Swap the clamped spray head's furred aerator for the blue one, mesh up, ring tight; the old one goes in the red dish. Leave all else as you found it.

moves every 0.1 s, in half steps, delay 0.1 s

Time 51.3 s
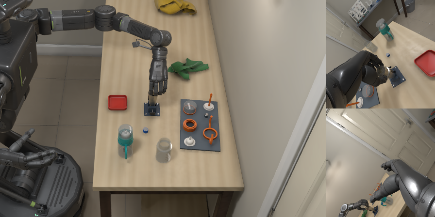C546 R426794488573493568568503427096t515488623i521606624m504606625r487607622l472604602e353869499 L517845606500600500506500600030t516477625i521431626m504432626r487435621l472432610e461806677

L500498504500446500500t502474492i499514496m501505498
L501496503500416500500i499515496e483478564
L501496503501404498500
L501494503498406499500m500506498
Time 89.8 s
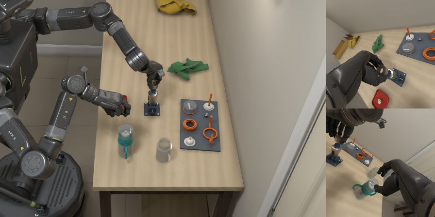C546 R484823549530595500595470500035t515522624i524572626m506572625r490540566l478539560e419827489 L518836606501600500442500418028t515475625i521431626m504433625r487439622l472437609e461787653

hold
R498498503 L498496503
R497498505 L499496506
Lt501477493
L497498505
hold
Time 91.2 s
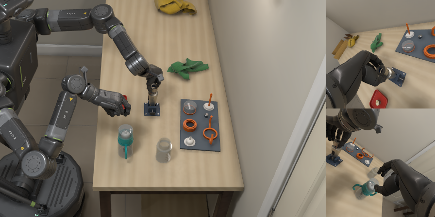C546 R484823550530595500595470500035t515522624i524572626m506572625r490540566l478539560e419827489 L517842606500600501442501418028t514474625i521431626m504433625r487439622l472437609e462790653

L499512502
hold
hold
L498500503500504500500
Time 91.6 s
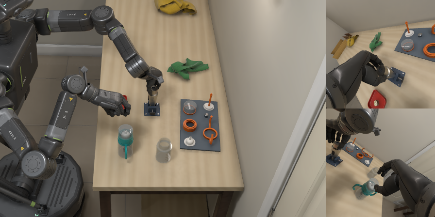C546 R484823550530595500595470500035t515522624i524572626m506572625r490540566l478539560e419827489 L517844606500600501442501418028t515475625i521431626m504433625r487439622l472437609e462792653

L498500503500516500500
L498500503499554502500
L498500503499594502500e496484594
L498500503499620502500
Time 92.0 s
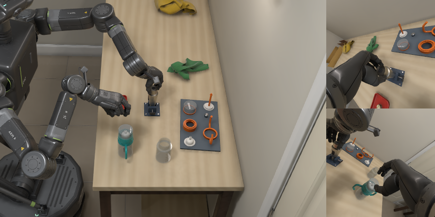C546 R484823549530595500595470500035t515522624i524572626m506572625r490540566l478539560e419827489 L517844606500600501419500441028t515475625i521431626m503433625r487439622l472437609e462791663

L498500503500624500500
L496500503500626500500e483514605
R499498502 L496500503498624499500
L496500503497612501500e482514570
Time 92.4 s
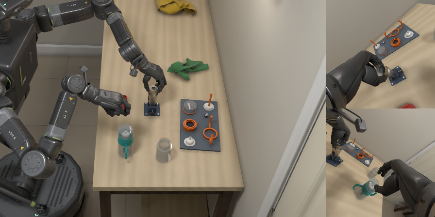C546 R484823550530595500595470500035t515522624i524572626m506572625r490540566l478539560e419827489 L517845606500600501402499520027t515474625i521431626m503433625r487439622l472437609e459792683

L496500503497602501500
L497500501500594500500
L497500501500594500500
L497500501500592500500
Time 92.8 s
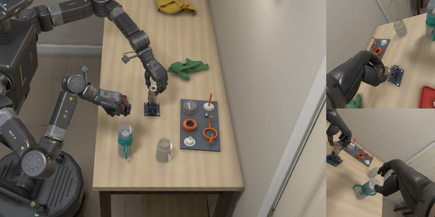C546 R484823550530595500595470500035t515522624i524572626m506572625r490540566l478539560e419827489 L517845606500600501435499576027t515474625i521431626m503433625r487439622l472437609e457797689

L497498501500596500500e513562468
L497498501500602500500e521570438
L496500503497594501500t501486497i500510498m500504499
L495500502497564501500t500498500i500502500m500501500
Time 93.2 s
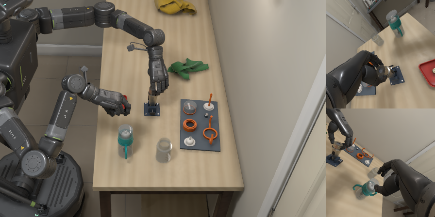C546 R484823550530595500595470500035t515522624i524572626m506572625r490540566l478539560e419827489 L518845606500600500493500600028t515475625i521431626m503433625r487439622l472437609e461808679

L496500500500530500500t500501500i500499500m500499500r500499500l500499500
L496500503502504501500t500501500i500499500m500498500r500498500l500498500
L498498503500478500500t500501500i500498500m500498500r500497500l500497500
L499498502501442498500t500502500i500497500m500498500r500497500l500497500
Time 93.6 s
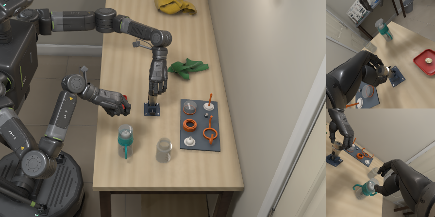C546 R484823550530595500595470500035t515522624i524572626m506572625r490540566l478539560e419827489 L517845606499600500501500600032t515477625i521429626m503430625r487437622l472435609e461809677

L499498502501414498500t500505500i500495500m501494500r500491500l500491500
L499496502501404498500i500497499r500490500l500489500
L497496501498404499500t501502499i500499499m501497500
L498496499498404499500m500501500
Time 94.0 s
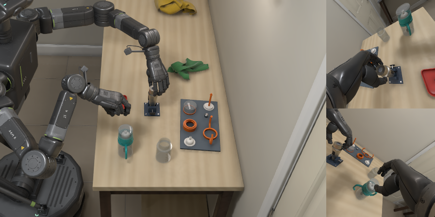C546 R484823550530595500595470500035t515522624i524572626m506572625r490540566l478539560e419827489 L517845607500600501444499583041t515481625i521425625m504425625r487427622l472424609e458806688

L498496499498400499500m500501500
L500496500498396499500
L498498499500388500500
L498498499500382500500
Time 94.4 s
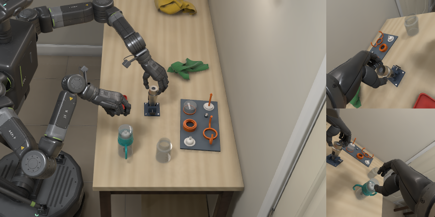C546 R484823550530595500595470500035t515522624i524572626m506572625r490540566l478539560e419827489 L517845607500600500404499528040t515481624i521425625m504426625r487426622l472423609e459802685

L500496500501378498500e522482407
L500496500501376498500t500498500i500502500m500502500r500503500l500503500
L500496500500376500500t500496500i500504500m500505500r500505500l500505500
L497498501500380500500i500504500r500505500l500505500e506490378
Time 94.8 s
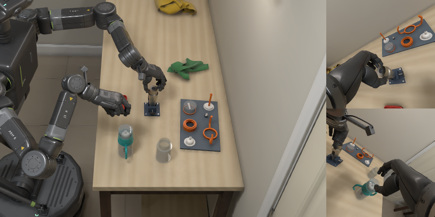C546 R484823550530595500595470500035t515522624i524572626m506572625r490540566l478539560e419827489 L518844606500600500414500449037t515479624i521427625m504428625r487428622l472426609e463800666

L496498503502412501500t500501500i500504500m500505500r500505500l500505500
L496496503502452501500i500504500m500505500r500505500l500505500e497484448
L496498503500488500500i500504500m500505500r500505500l500505500
L498498503500510500500t500497500i500501500m500500499
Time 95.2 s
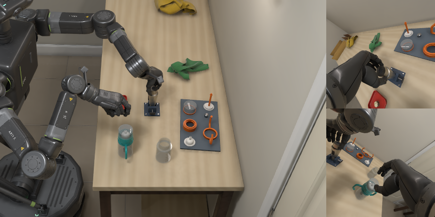C546 R484823550530595500595470500035t515522624i524572626m506572625r490540566l478539560e419827489 L518844606500600501442501419033t515480624i521431625m504433625r487434622l472432609e463798654

L499498502499550502500t501489499i499504499m500501499
L497498501499590502500t501484497i499506498m500502499e498490586
L496498503500616500500t500488497m500503499e493502611
L497498505500622500500t499487497i500507498m500504499
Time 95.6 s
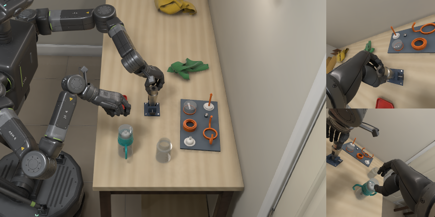C546 R484823550530595500595470500035t515522624i524572626m506572625r490540566l478539560e419827489 L518845606500600501410500457029t517476624i521432625m504433625r487436622l472434609e462796668

L498498503499626502500t499486497i500509498m501505499
L498498503499624502500t499484496i500511497m501506498
L500498504498616499500t499482495i500512497
L500498504498606499500e484520549
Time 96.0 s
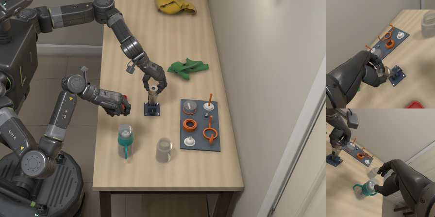C546 R484823550530595500595470500035t515522624i524572626m506572625r490540566l478539560e419827489 L518845606499600501407499537028t517475624i522432625m504433625r487436622l472434609e459801685

L500498504498600499500t499480495i499514497m500509498r500502500l501503500
L500498504497598501500
L500498504497594501500
L500498504499598502500
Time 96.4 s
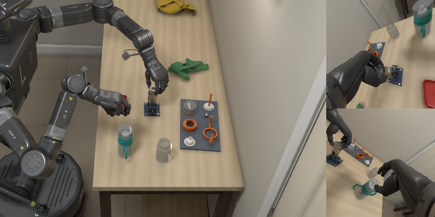C546 R484823550530595500595470500035t515522624i524572626m506572625r490540566l478539560e419827489 L518845606500600501449499586028t517475624i521432626m504433626r487438622l473437609e458806687

L500498504500602500500
L500498504500588500500t499489497i499508498m500505498
L500498504498556499500t500499500i500501500m500501500
L500498504499524502500t500501500i500499500m500499500r500499500l500499500
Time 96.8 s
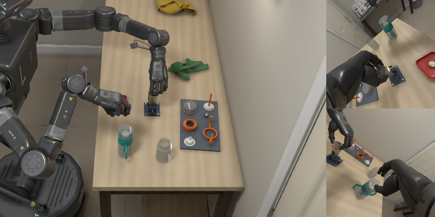C546 R484823550530595500595470500035t515522624i524572626m506572625r490540566l478539560e419827489 L518845606501600500503500600029t518476624i521431626m503433626r487438622l473437609e461809677

L500498504499502502500t499501500i500499500m500498500r500498500l500498500
L498498503500476500500t499502500i500499500m500498500r500497500l500497500
L498500503501440498500t499503500i500498500m500498500r500496500l500496500
L498498503500412500500t499504500i500496500m500494500r500491500l500491500
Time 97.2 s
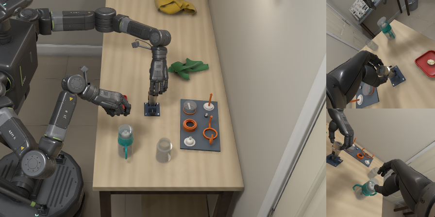C546 R484823550530595500595470500035t515522624i524572626m506572625r490540566l478539560e419827489 L518845607500600501488499599034t517478624i521428626m503430626r487435622l473434609e460809680

L496498503500400500500t499502500i500496499m500495500r500490500l500490500
L496496500498400499500t499501500i500499499
L497498498498400499500t499500500
L499496497498398499500
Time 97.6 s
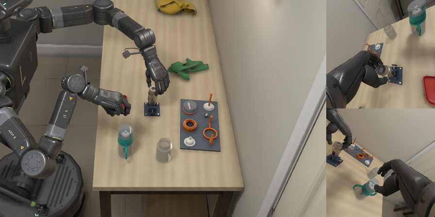C546 R484823550530595500595470500035t515522624i524572626m506572625r490540566l478539560e419827489 L518845607500600501429499571040t516480624i521425625m503425626r487425622l473424609e458805689

L500498500500396500500
L498498499500388500500
L498498499500382500500
L498496499501376498500e522482403
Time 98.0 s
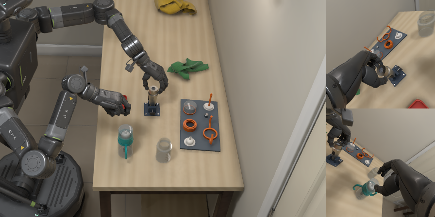C546 R484823550530595500595470500035t515522624i524572626m506572625r490540566l478539560e419827489 L518845607500600500400500505040t516480624i521425625m503425626r487425622l473424609e460802680

L500498500501374498500t499496500i500503500m501505499r500504500l500503500
L500496500500374500500t499494500i500504500m501506499r500505500l500505500
L497498501500384500500t500498500i500504500m500506500r500505500e504488386
L495498502502420501500t501500500i500504500m500505500r500505500l500505500e498476417
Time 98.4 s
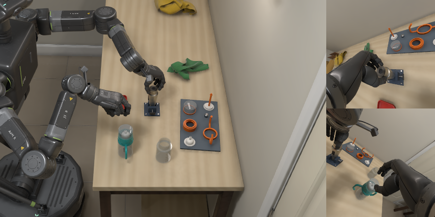C546 R484823550530595500595470500035t515522624i524572626m506572625r490540566l478539560e419827489 L518845606500600500429500430033t514478625i521429625m504431625r487430622l473428609e463800659

L496496503502462501500i500504500m500505500r500505500l500505500
L498496503500492500500i500504500m500501500r500505500l500505500e497484489
L496498503500516500500t501494499i499501500m500502499l500504500e499482511
L496498503500558500500t501484497i499504499m500503499
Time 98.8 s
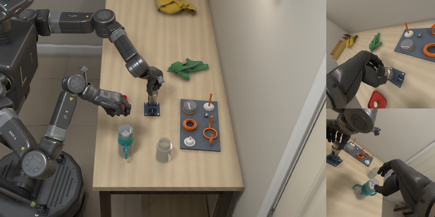C546 R484823550530595500595470500035t515522624i524572626m506572625r490540566l478539560e419827489 L518844606501600501438501421031t515479625i521432625m504433626r487436622l473434609e463796655

L496498503499596502500t502477494i499509497m500506498
L498496503499618502500t501478494i500512497m500507498
L500496504499624502500t500478493i500513496m501509497r500502500l500501500
L500496504500626500500t499479494
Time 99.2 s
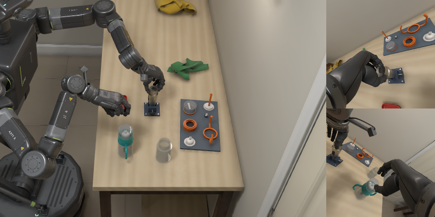C546 R484823550530595500595470500035t515522624i524572626m506572625r490540566l478539560e419827489 L518845606499600501402500481028t517475624i521432625m504433625r487437622l473435609e461796675

L498496503500622500500
L498494503498612499500t499478494e482522565
L498494503497606501500
L500494504497600501500
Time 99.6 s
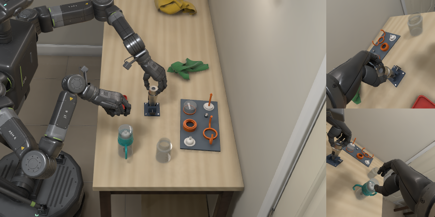C546 R484823550530595500595470500035t515522624i524572626m506572625r490540566l478539560e419827489 L517845606500600501417499556028t517475624i522431625m504433626r487438622l473436609e458800688

L501494503497596501500
L501494503498596499500
L501494503498598499500t498479494
L501492503500600500500
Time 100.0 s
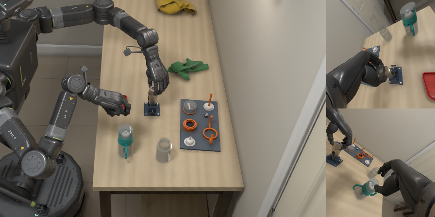C546 R484823550530595500595470500035t515522624i524572626m506572625r490540566l478539560e419827489 L518845606500600501467499594028t517475624i522431625m504433626r487438622l473436609e459806685

L499492502499582502500e518518427
L499492502497552501500
L498492503497522501500
hold
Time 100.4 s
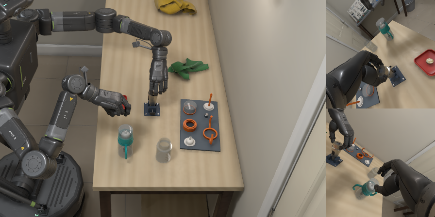C546 R484823550530595500595470500035t515522624i524572626m506572625r490540566l478539560e419827489 L518844606500600500506500600028t516475624i522431625m504433626r487438622l473436609e462809676

L498492503500502500500
hold
hold
L497498501t498480494
hold
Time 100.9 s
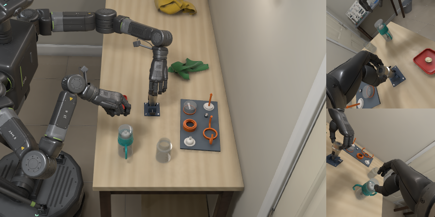C546 R484823550530595500595470500035t515522624i524572626m506572625r490540566l478539560e419827489 L518844606500600500508500600028t516475624i522431625m504433626r487438622l473436609e462809675

hold
hold
L499494502500494500500t499483495i499511497m500508497
L501492503500484500500t499494498i500504499m500503499
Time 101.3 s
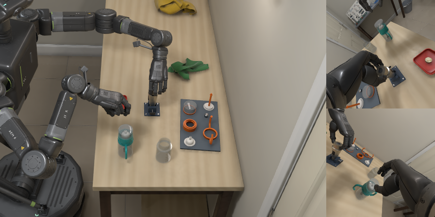C546 R484823550530595500595470500035t515522624i524572626m506572625r490540566l478539560e419827489 L517845606500600500507500600028t515475624i522431625m504433626r487438622l473436609e462809675

L501494503500452500500t500501500i500499500m500499500
L501494503500422500500m500499500r500498500l500498500
L498496503500402500500t500501500i500498500m500498500r500497500l500497500
L496498503500402500500t501502500i500498500m500497500r500497500l500497500e484472549
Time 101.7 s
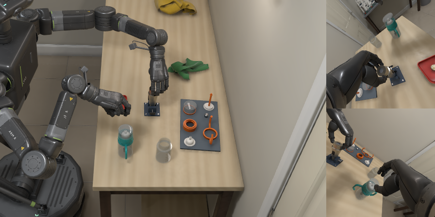C546 R484823550530595500595470500035t515522624i524572626m506572625r490540566l478539560e419827489 L518844606500600501471499596032t514477624i522429625m504431626r487437622l472435609e459809685

L497500501498400499500t501505500i500496500m500494500r500494500l500494500e492474527
L498498499498400499500t500504500i499495500r500490500l500490500
L498498499500396500500t500502500i499497500m500498499
L498498499500392500500i499500500
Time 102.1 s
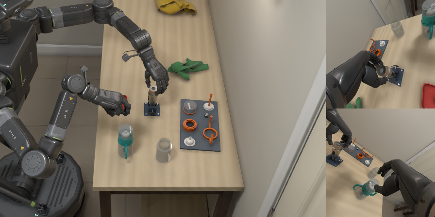C546 R484823550530595500595470500035t515522624i524572626m506572625r490540566l478539560e419827489 L518844607500600501422499563040t515481624i522425625m504426626r487430622l472428609e458805689

L498498499500384500500i500502500
L498498499501378498500i500502500
L500498500501376498500t500498500m500501500r500501500l500501500e520488394
L497498501501376498500t500495500i500504500m500504500r500505500l500505500
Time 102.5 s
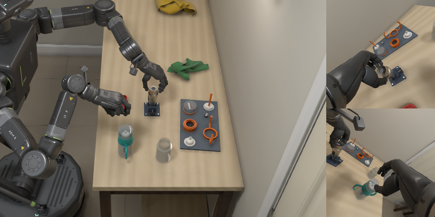C546 R484823550530595500595470500035t515522624i524572626m506572625r490540566l478539560e419827489 L518844607500600500402500482040t515481624i521426625m504426625r487426622l472423609e462801673

L497500501500376500500t500495500i500504500m500504500e507484376
L495500502502404501500t501500500i500504500m500504500r500505500l500505500e500480402
L496498503502446501500t500501500i500504500m500504500r500505500l500505500
Li500504500m500504500r500505500l500505500e497486480
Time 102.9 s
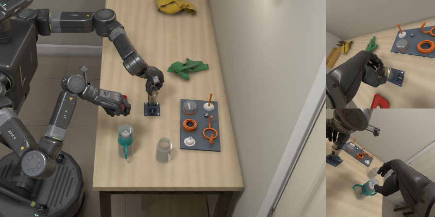C546 R484823549530595500595470500035t515522624i524572626m506572625r490540566l478539560e419827489 L518845606500600501438501421033t515479624i521430625m504431625r487431622l472429609e463798655

L498500503499504502500t500501500i500499500m500505500r500505500l500505500
L497498501500540500500m500505500r500505500l500505500e499482534
L497498501500584500500t500496500i500502500m500500499r500502500l500502500
L497498501499612502500t501489498i500506499m500501499
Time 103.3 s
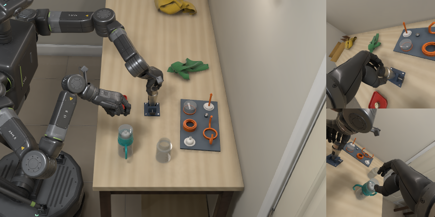C546 R484823550530595500595470500035t515522624i524572626m506572625r490540566l478539560e419827489 L518845607500600501429501430033t515480624i521430625m504434626r487438622l472436609e463795661

L498500503499624502500t501484496i499509498m500503498
L498498503499624502500t501484496i499509498m500504499
L498498503500624500500t501484496i500510497m501505498
L499498502498616499500t500482496i500512497
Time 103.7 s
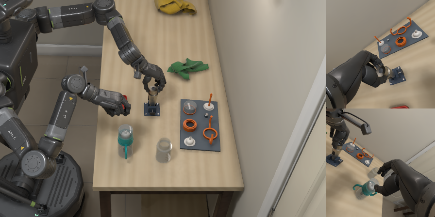C546 R484823550530595500595470500035t515522624i524572626m506572625r490540566l478539560e419827489 L518845606499600501400499504029t516476624i521431625m504434625r487438622l472436609e460798682

L499498502497608501500t500480494i500513496m501506498e485522551
L499498502499600502500
L499498502499596502500
L499498502499594502500
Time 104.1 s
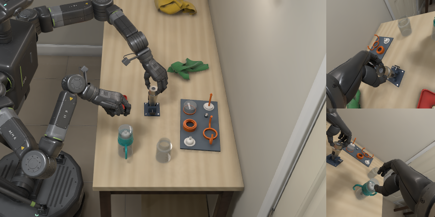C546 R484823550530595500595470500035t515522624i524572626m506572625r490540566l478539560e419827489 L518845606500600501428499570028t516475624i522431625m504434625r487438622l472436609e458803689

L499498502500596500500
L497496501500600500500
L497496501498594499500t500487497i499509498m500504499e519526426
L496498503498564499500t500497500i500502500m500501500
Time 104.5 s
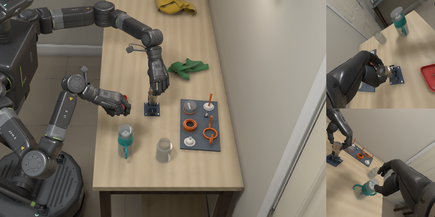C546 R484823550530595500595470500035t515522624i524572626m506572625r490540566l478539560e419827489 L518845606500600501485499599028t516475624i522431625m504433625r487438622l472436609e461809679

L496498503500530500500t500501500i500499500m500499500r500499500l500499500
L496498503502506501500t500501500i500499500m500499500r500498500l500498500
L496498503502484501500t500502500i500498500m500498500r500497500l500497500
L498498503501446498500t500502500i500498500m500498500r500497500l500497500
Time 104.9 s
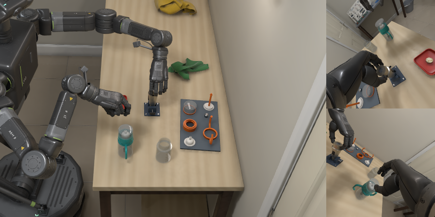C546 R484823550530595500595470500035t515522624i524572626m506572625r490540566l478539560e419827489 L518845606500600500505500600032t516477624i522429626m504431625r487436622l472434609e461809676

L498498503501416498500t500503500i500497500m500496500r500496500l500497500
L496496503498402499500i500499500l500497500
L497496501498400499500e487472543
L498498499498400499500m500499500r500495500l500494500e494474519
